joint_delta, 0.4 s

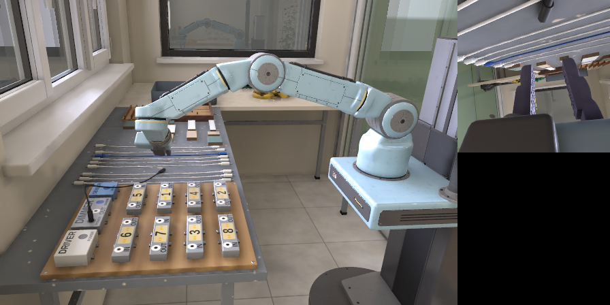R joints 0 67 5 52 -74 94 -88, 724 -98 77, -13 -64 -75, 98 -20 0, 30. Torso joints 468. Camera 641 968 500, -10 -92 -37, -99 10 2

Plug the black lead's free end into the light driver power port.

R499521496514495464533500
